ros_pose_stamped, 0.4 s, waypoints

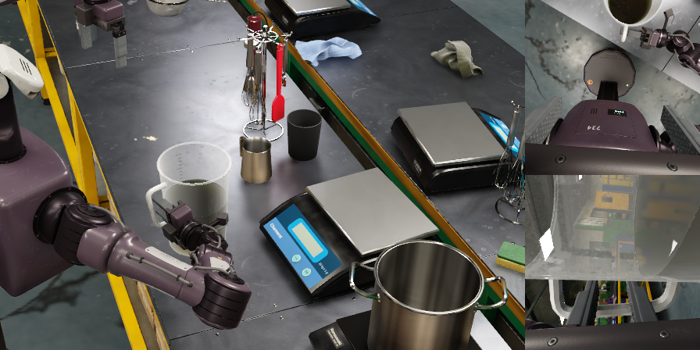R 402 -36 165, 10 100 0, 17 -1 -99, 30. L 308 -5 608, 0 0 -100, 0 -100 0, 110. Camera -569 -1338 1429, 58 57 -59, 71 -71 2
right_pose: {position: {x: 0.4020, y: -0.0360, z: 0.1652}, orientation: {x: -0.705, y: -0.026, z: -0.096, w: 0.702}}
right_gripper: {position: 0.0302}
left_pose: {position: {x: 0.3083, y: -0.0050, z: 0.6080}, orientation: {x: -1.000, y: 0.000, z: 0.001, w: 0.001}}
left_gripper: {position: 0.1100}

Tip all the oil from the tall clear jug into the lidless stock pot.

right_pose: {position: {x: 0.4036, y: -0.0152, z: 0.1649}, orientation: {x: -0.706, y: -0.033, z: -0.102, w: 0.700}}
right_gripper: {position: 0.0702}
left_pose: {position: {x: 0.3079, y: -0.0051, z: 0.6080}, orientation: {x: -1.000, y: 0.000, z: 0.001, w: 0.000}}
